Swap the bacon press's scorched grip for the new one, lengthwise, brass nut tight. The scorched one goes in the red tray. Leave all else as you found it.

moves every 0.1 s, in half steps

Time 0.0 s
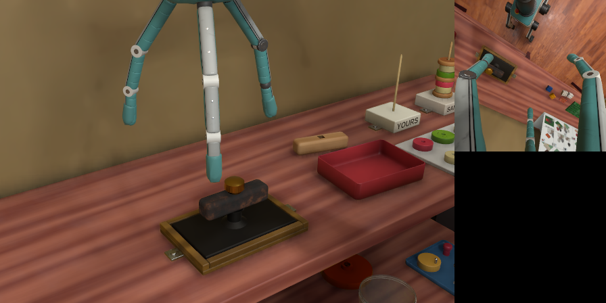C526 R493564389500600500421500438175t500404700i583548700m417548700e563506447

R500498498
R502502502500508500500t500506500i495497500m505497500
R502508510500522500500t500512500i490494500m510494500
R504512518500536500500t500512500i490494500m510494500
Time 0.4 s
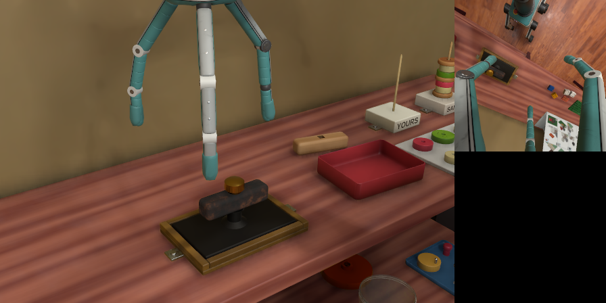C526 R493565390500600500417500444160t500414700i575543700m425543700e563506448

R504516522500544500500t500511500i491495500m509495500
R504518522500548500500t500511500i490495500m510495500
R504518522500548500500t500511500i491495500m509495500
R504518524500548500500t500511500i491495500m509495500e518488510
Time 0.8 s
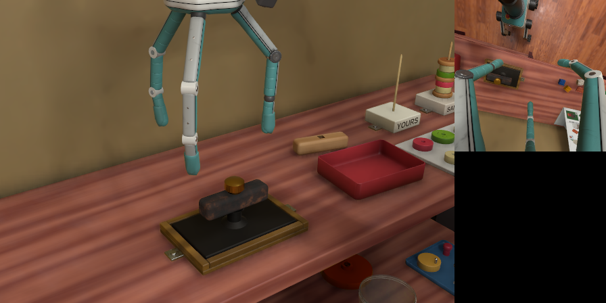C526 R494568395500600500405500468133t500428700i563537700m437537700e566505450

R504518522500548500500t500511500i491494500m509494500
R504518522502548500500t500511500i491494500m509494500
R504520522500548500500t500511500i490494500m510494500
R504520522500548500500t500511500i490495500m510495500
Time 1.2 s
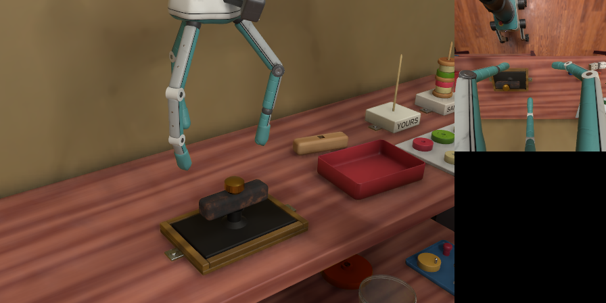C526 R494571399500600500400500495104t500443700i551529700m449529700e569503451

R504520522500548500500t500511500i490495500m510495500
R504520522500548500500t500512500i490494500m510494500
R504520520502548500500t500510500i490494500m510494500e514490504
R504522520500548500500t500505500i496497500m504497500e516488504
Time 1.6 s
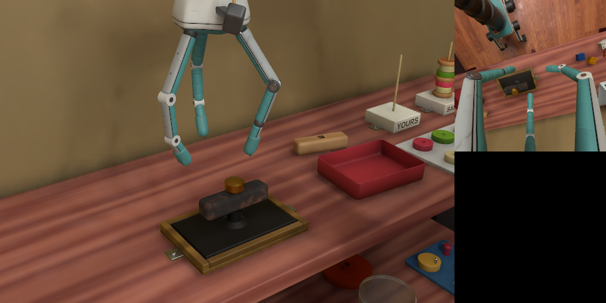C526 R495575403500600500403500523076t500457700i539522700m461522700e571502453

R504522520500548500500t500503500i496498500m504498500
R504522520500548500500t500506499i494496499m506496499
R504522520500548500500t500514498i483490497m517490497
R504522518500548500500t500499500i499500500m501500500
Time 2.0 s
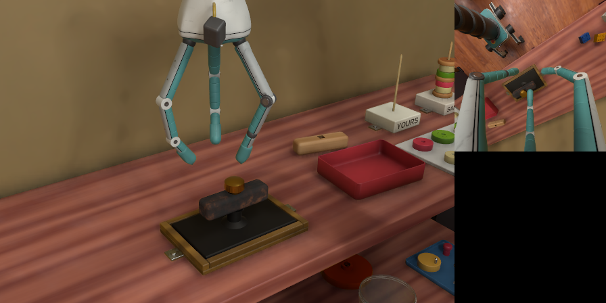C526 R495579407500600500413500549051t500467698i527516698m473516698e574500454

R504524518502548500500i505503501m495503501
R502524516502548500500
R502524518500548500500e508490498
R502524516500548500500
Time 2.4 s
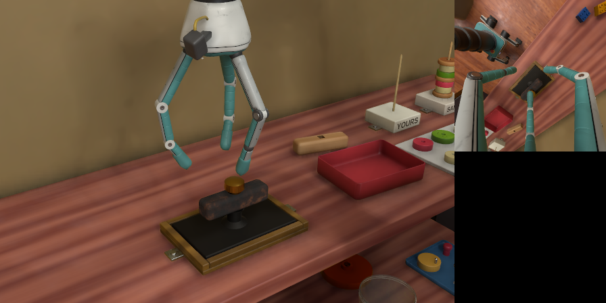C526 R496583410500600500430500571069t500459700i535520700m465520700e575499454

R504524518500548500500
R502524516500548500500
R502526516500548500500
R502524516500546500500
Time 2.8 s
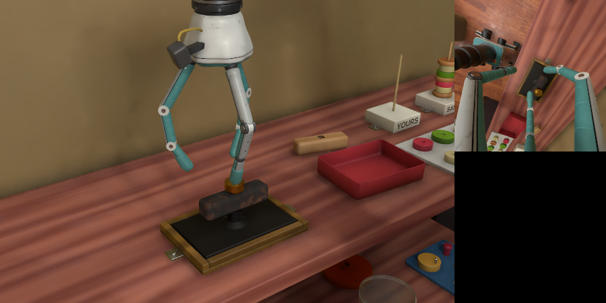C526 R496588414500600500452500588069t500459700i536520700m464520700e577498454

R502522514500544500500
R502516510502534500500
Re502494494
hold
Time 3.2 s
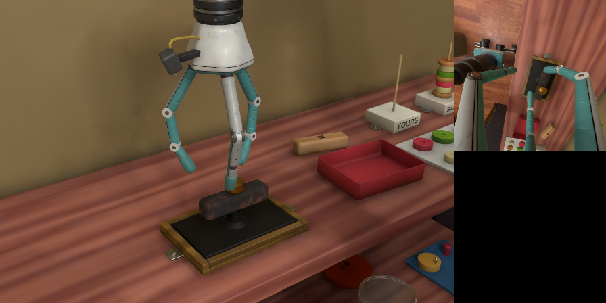C526 R496590416500600500469500595069t500459700i536520700m464520700e577497453

R500500496500502500500
hold
hold
hold
hold
R500498498
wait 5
R500498494
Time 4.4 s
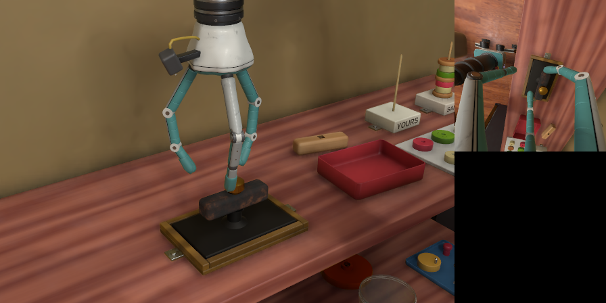C526 R496591416500600500469500595069t500459700i536520700m464520700e578496453

hold
hold
hold
hold
R502502508500512500500t500503500i497498500m503498500
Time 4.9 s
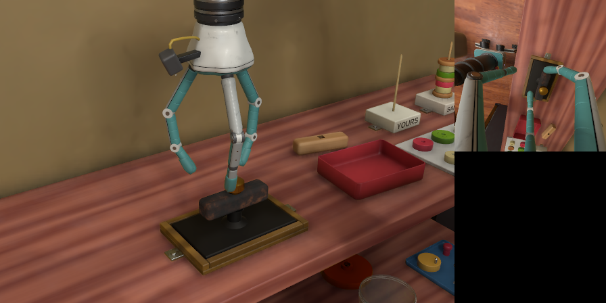C526 R496591415500600500469500595069t500459700i536520700m464520700e577496453

R504506522500524500500t500509500i492496500m508496500
R507510536500534500500t500504499i495497499m505497499
R509512542500540500500t500519496i476486494m524486494
R511514544500544500500t500503500i497498500m503498500e518492506
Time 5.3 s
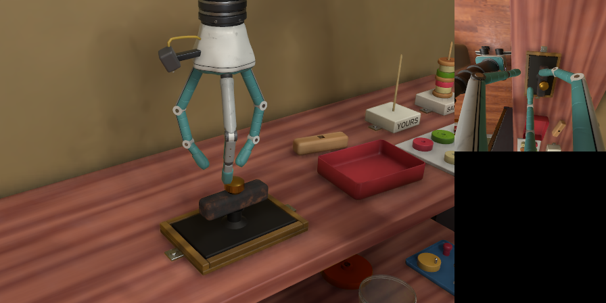C526 R498592421500600499488501599034t500474697i519511697m481511697e580496454

R511514546502546500500t500502501i501500501m499500501
R511516546502546500500i508505503m492505503
R511518546502546500500
R511522544500546500500
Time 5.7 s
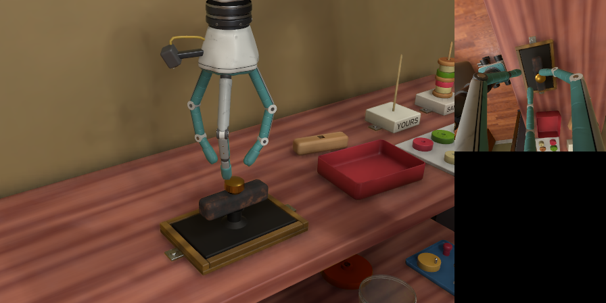C526 R499595430500600500515500599046t500471699i526515699m474515699e583494455

R509526540500546500500
R509532534500544500500e502498500
R505536528500544500500
R504536518502538500500
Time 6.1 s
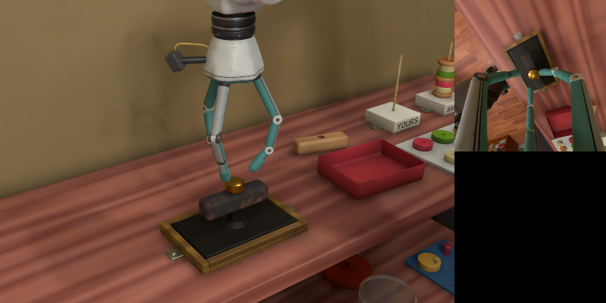C526 R501601436500600499540501592046t500471699i526515700m474515700e584494455

R502532508502532500500
R500520502502520500500
hold
R500502498
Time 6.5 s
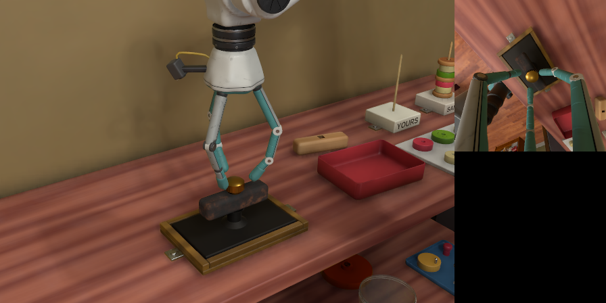C526 R501605437500600500550500587046t500471699i526515700m474515700e583494454

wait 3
R500498496
hold
hold
R502508500t500501500i498499500m502499500
R504518504t500505499i492495498m508495498
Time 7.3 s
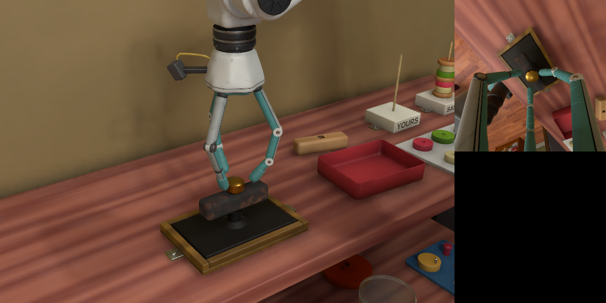C526 R501605437500600500550500587044t500471699i524514699m476514699e583494454

R504524504t500501500i499499500m501499500
R502524502t500505500i494497499m506497499
Rt500500501i500500501m500500501
Rt500504501i497498501m503498501
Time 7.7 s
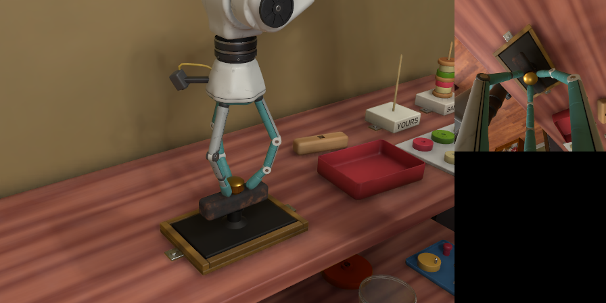C526 R502609438500600500550500587035t500475699i520512699m480512699e582495455

Rt500504501i502501501m503498501
Rt500505500
Rt500506500m505497500
Rt500502500m505497500
Rt500503499i497498499m503498499
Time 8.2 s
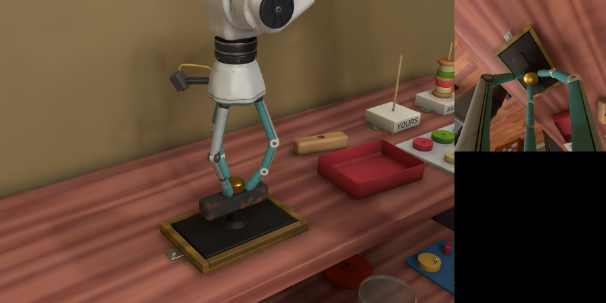C526 R502609438500600500550500587030t500480700i522513700m484509700e582495455

Rt500507498i491495498m507496497
R498500498500488500500t500506498i493496498m506496497
R498500498500468500500t500506498
R500498498500436500500t500507498i494496498m508495497e503526528
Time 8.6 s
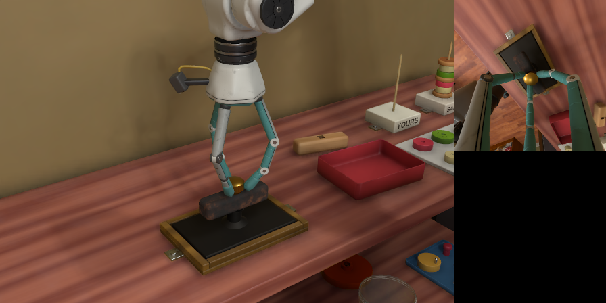C526 R502609438500600500540500591027t500481699i518512699m484509700e582496456

R500498498500404500500t500508498i493494498m510495497
R500498498500382500500i493493497m511495496e507544546
R500498498500370500500t500507498i494493498m510496497
R500498498500366500500e507550546
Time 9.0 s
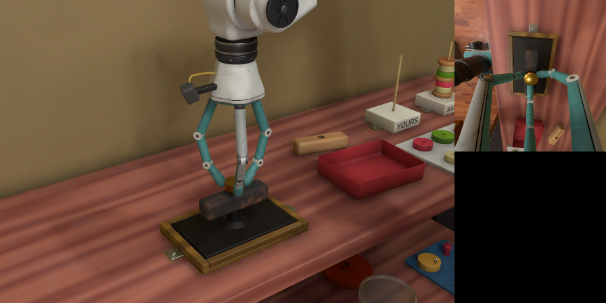C526 R502609438500600500476500597027t500481699i519512699m484509699e583502463

R500498498500364500500
R498498496500364500500t500508497i492493497m511494496e503550538
R498498496500364500500t500509497i490492496m512493495
R498498496500364500500t500510497i489491496m514492495e501546530
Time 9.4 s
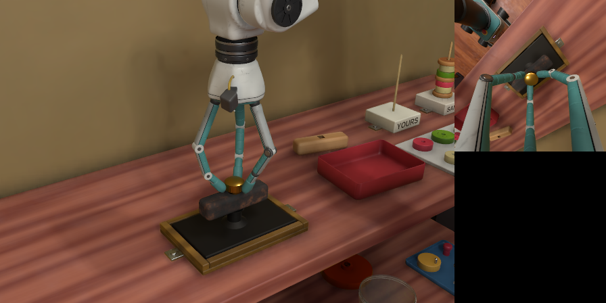C526 R502609438500600500415500552026t500482699i518512699m484509699e584510470

R498498496500364500500
R500498494500362500500m514493495e500542524
R500498494500362500500i490490496m514494495
R500498494500362500500
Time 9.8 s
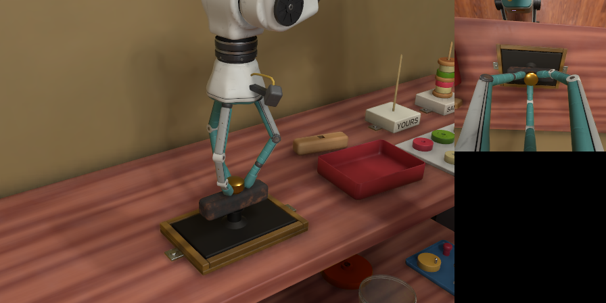C526 R501609438500600500403500476026t500482699i518512699m484509699e584517474

R500498494500364500500e500542520
R500498494500364500500
R502496494502364498500e500532514
R502498494502364498500
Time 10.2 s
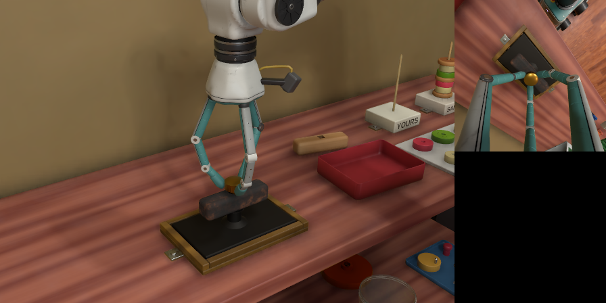C526 R501609438499600500448500415026t500482699i518512699m484509699e584524477

R502498494502362500500e500530512
R502498494500362500500
R504498496500362500500
R504498496500364498500e496530510
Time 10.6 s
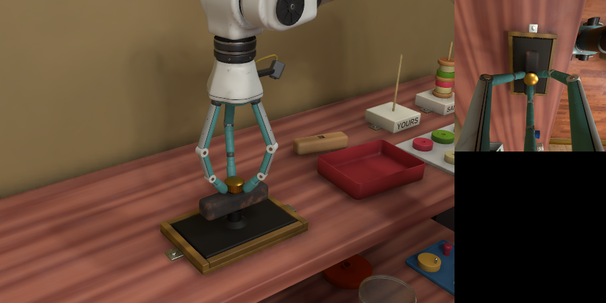C526 R501609438499600500524500403026t500481699i518511699m484509699e584529479

R504498496500364498500
R504498496500364500500
R504498496500364500500i491490497m515494495e500528508
R504498498500364500500
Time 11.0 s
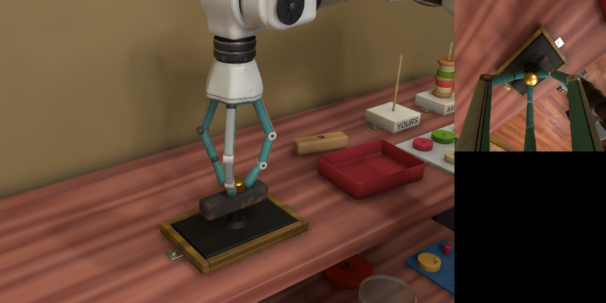C526 R501609438500600499585500448026t500481699i518511699m484509699e583535480

R504496498502362500500
R502498498502374500500e496524504
R502498500502396500500
R502498500502426500500t500505499i495496498m507497498
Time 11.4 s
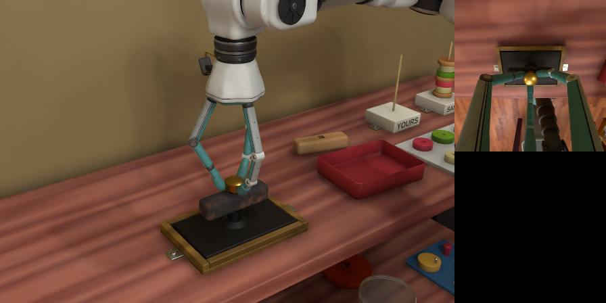C526 R501609437500600500599500513026t500481699i519510699m485509699e583538481

R502498500500458500500t500499500i499500500m500499500
Ri501501500m499500500
Rt500499500i502501500m499501500
Rt500499500i503501500m499502500
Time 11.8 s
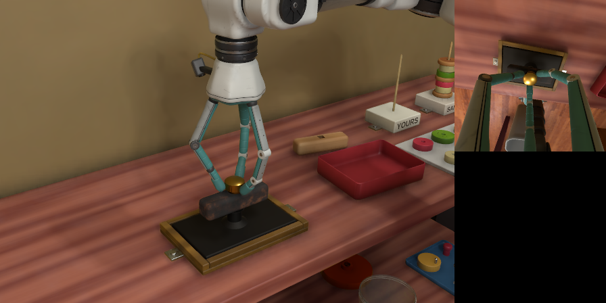C526 R501609438500600499597501526031t500478700i520512699m482509700e583539481

Rt500498500i503501500m499502500
Rt500495500i503502500m495504500
Ri501501500m496503500
Rt500498500
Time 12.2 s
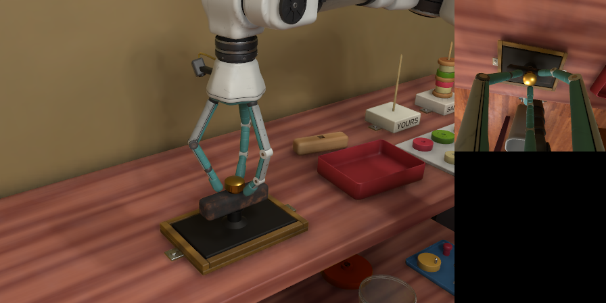C526 R502609438500600499597500526040t500473700i523513699m478513700e583539481

R498498496502502500500
R498498496502522500500
R500498496500546500500e500492498
R500498496500580500500
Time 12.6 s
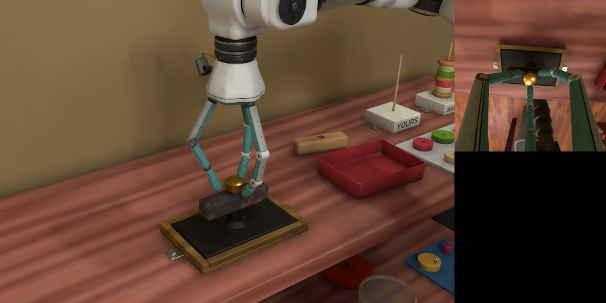C526 R501609438500600500599500510040t500473700i523513699m477513700e583539481

R500498498500608500500e506478498
R500500498500626500500
R500498498500634500500e502474494
R500498496500636500500
